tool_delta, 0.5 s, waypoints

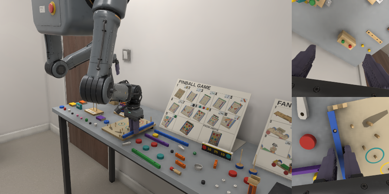R -43 501 1090, 5 100 5, -71 0 70, 19. L -225 285 1528, 11 97 20, -94 3 33, 94. Base. Camera 536, 1 28 96, 100 -3 0

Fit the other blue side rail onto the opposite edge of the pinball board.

R497496482500500498496 L500500501 B500499500
